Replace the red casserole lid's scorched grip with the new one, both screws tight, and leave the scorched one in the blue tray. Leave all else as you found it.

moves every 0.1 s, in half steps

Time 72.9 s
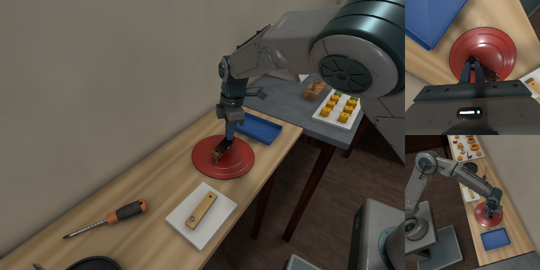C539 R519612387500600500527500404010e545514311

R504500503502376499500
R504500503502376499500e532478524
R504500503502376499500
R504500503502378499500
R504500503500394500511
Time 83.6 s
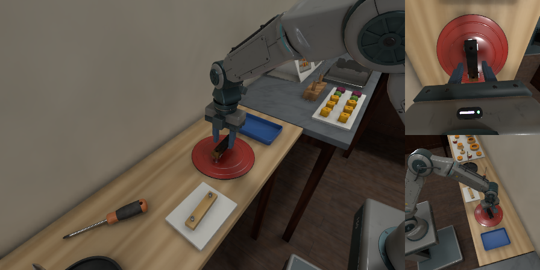C539 R514612379500600500582500443044e552508312

R500526500
R502510499
hold
hold
R500500500500500500460
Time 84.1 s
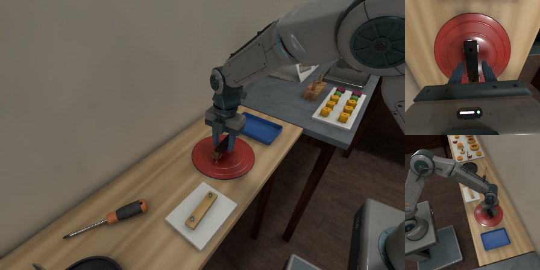C539 R514615379500600500582500443044e551509313

R500500500500500500460
R500500500500500500460
R500498500500500500490
R500498500500500500490
R500500500500500500490
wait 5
R500486500
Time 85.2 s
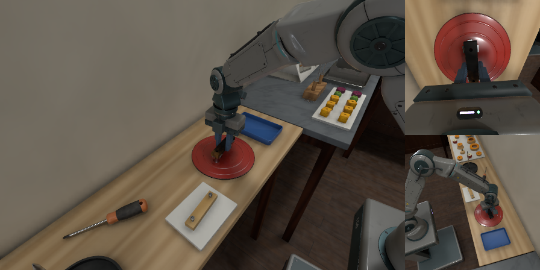C539 R513615379500600500582500443025e551509313

R504472503500506500500
R521460521500528500500
R543458541498554501500e508494503
R564468562498582501500e500502513
R576484572500600500500e494512523
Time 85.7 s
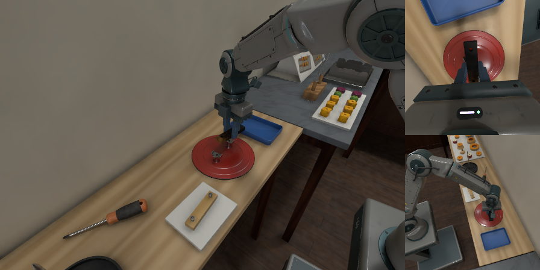C539 R521607386500600500556500417025e553507313

R581494578499608498500e489520532
R584500579499610498500e484528539
R582504580500612500500e482534545
R579512577500608500500e482538549
R567528563500590500500e483542551
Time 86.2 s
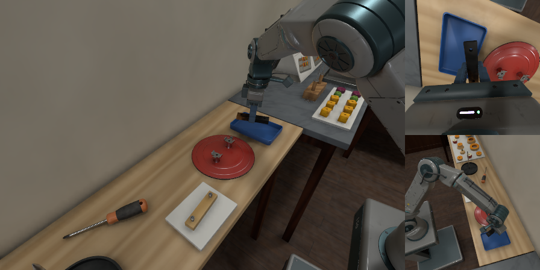C539 R541606405500600500470500405025e549515324

R551540548502566499500
R529530526502536499500
hold
R500500500500502500500
hold
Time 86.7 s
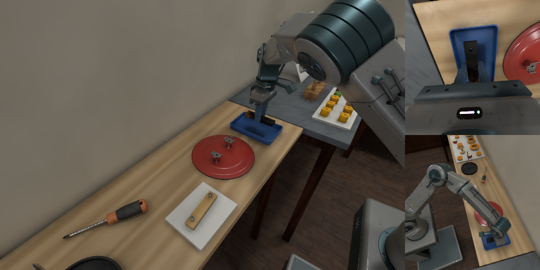C539 R550613413500600500434500425025e547520330

hold
R496518497
R491536496
R487546497
R489542496
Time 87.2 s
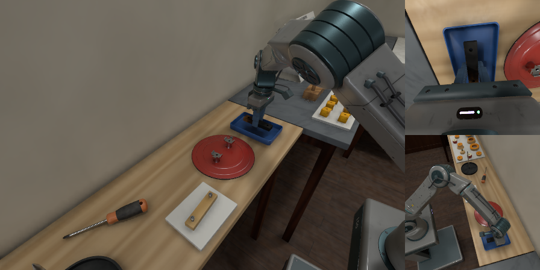C539 R548619412500600500434500425025e546523331

R494532496
R497518499
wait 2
R500500500
hold
R500500500500500500519
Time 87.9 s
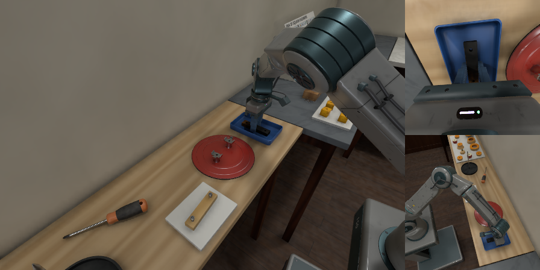C539 R548623412500600500434500424025e545525332

hold
hold
hold
R500494500
R499462498500498500500e504486487
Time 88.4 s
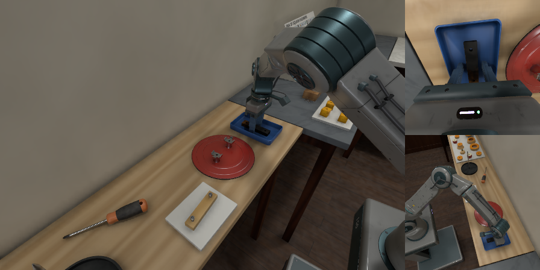C539 R548622412500600500435500424044e545524332

R495430489500492500500e511470472
R477428458500472500500e514452448
R457450423500452500500e514446430
R442476402500442500500e514450421
R437492393500440500500e514458421
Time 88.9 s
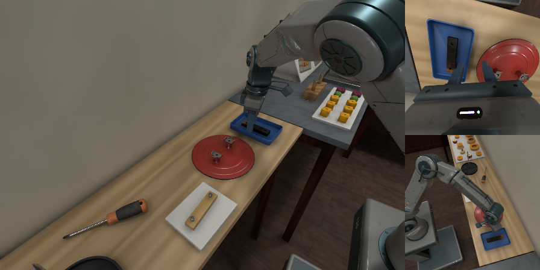C539 R539609399500600500460500409044e548513318

R437500391500438500500e517462427
R434500390500438500500e518466433
R437500391499440498500e520472437
R437500391499440498500e521476443
R437500391498440501500e521480447
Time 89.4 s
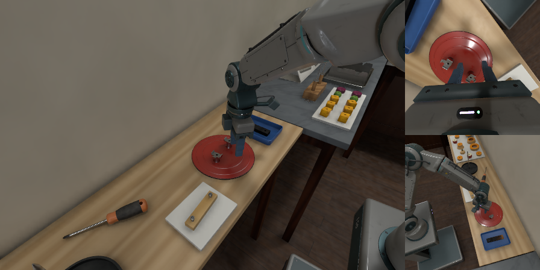C539 R520609367500600500520500402044e553505300

R434500390498440501500
R435500392500440500500
R435500392500440500500
R437500393500440500500e507494461
R439500396500442500500e501500462
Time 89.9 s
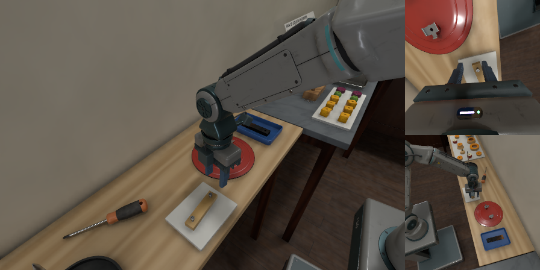C539 R503609339500600500568500427044e557501289

R445506407500452500500e496504469
R456510426498466501500e493508477
R475508459498482501500
hold
R500500500
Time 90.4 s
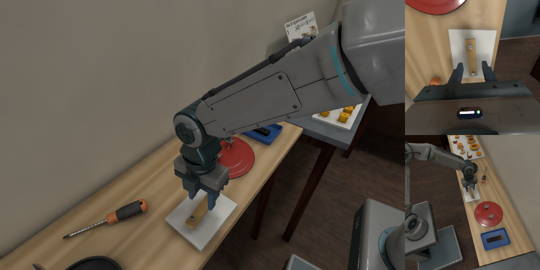C539 R496611326500600500582500443044e556502283

R500500500500500500500
R500502500
R498516501
R499532503
R499540503
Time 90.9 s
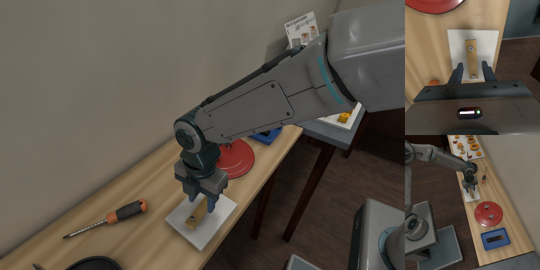C539 R495615326500600500582500443044e554504283

R500538500
R500530500
R500520500
R501510502
hold
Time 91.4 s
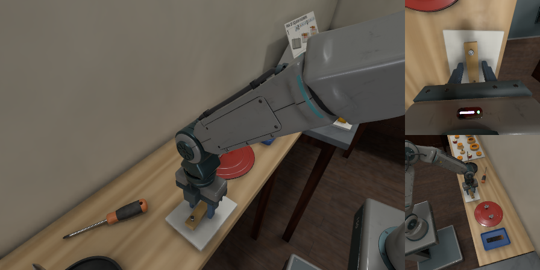C539 R496621326500600500582500443044e551506284

hold
R499500498500500500460
R499498498500500500460
R500498500500500500474
hold
hold
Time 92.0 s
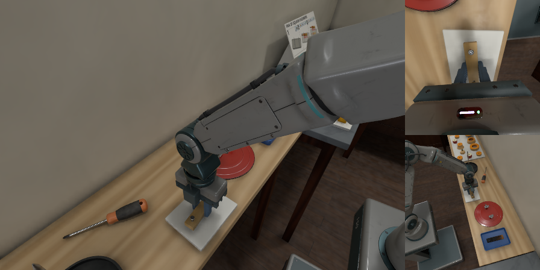C539 R495621326500600500582500443025e551506284

R500500500
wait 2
R500486500
R502470504
R510446524
R519432551e530476516
R529440586e522482531
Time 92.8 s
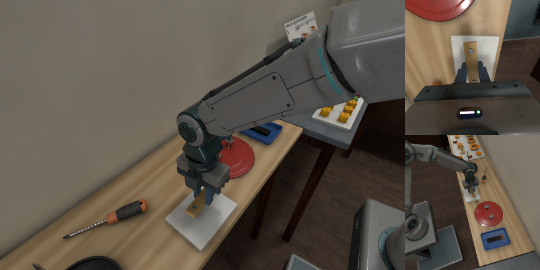C539 R497611331500600500582500443025e556502286

R535460610e508492547
R540480625e495502558
R542494629e488510562
R543502626e486516565
R540506621e486520565
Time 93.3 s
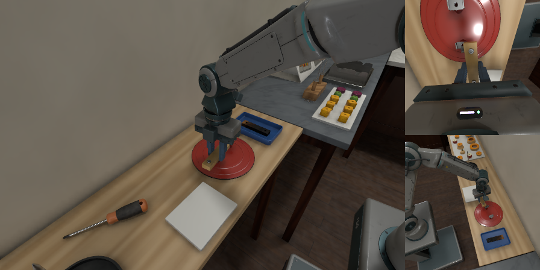C539 R508606362500600500582499443025e555503301

R536516603e482524558
R526524579
R512518543
R504506513501502502500
hold
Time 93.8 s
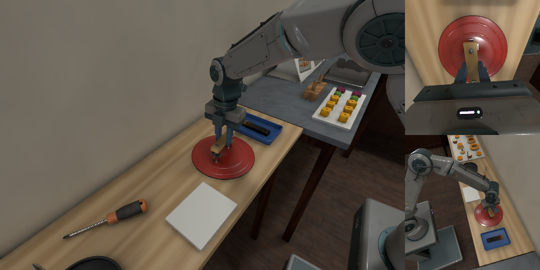C539 R513610379500600499582500442025e552508311

hold
hold
hold
R500512500
R500524500
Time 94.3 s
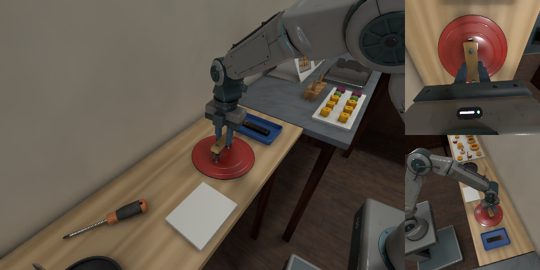C539 R513610379500600500582500442025e552508311

R500520500
hold
hold
hold
R500502500
R501502502
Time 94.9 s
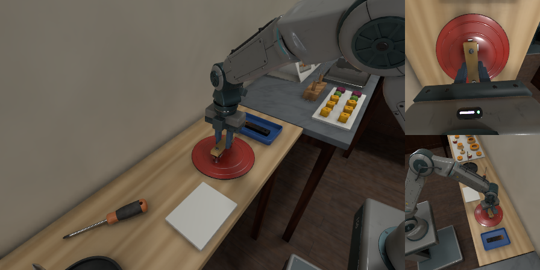C539 R513613379500600500582500442025e551509312

R501506502
R500508500
R500510500
R500508500
R500504500
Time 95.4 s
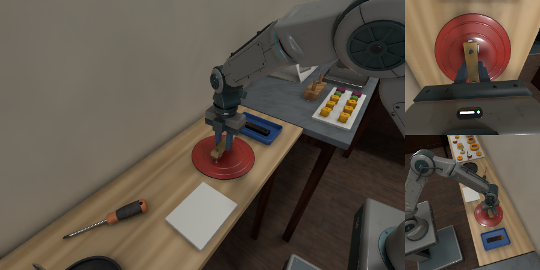C539 R514615379500600500582500442025e550510313

hold
hold
R500502500500500500515
hold
hold
hold
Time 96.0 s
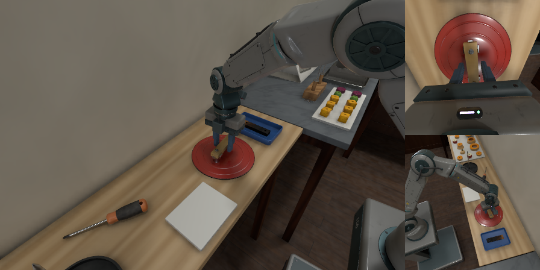C539 R513615379500600500582500442040e550510313

R503486501500488500500
R504464503500466500500
R508456512500440500481
R516464523500418500500e530484521
R521480534500404500500e528488529
